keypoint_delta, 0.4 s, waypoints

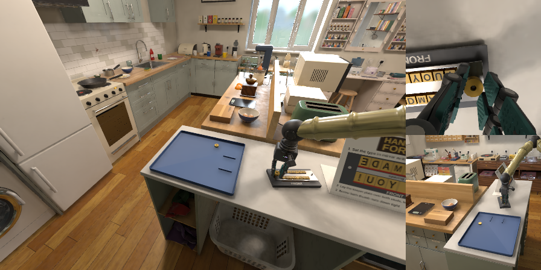R 350 570 498, 0 100 0, -92 0 40, 23. Base. Camera 1507, 0 59 81, 100 0 0

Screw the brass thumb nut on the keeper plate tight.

R500500500476499482523499519 B500500500
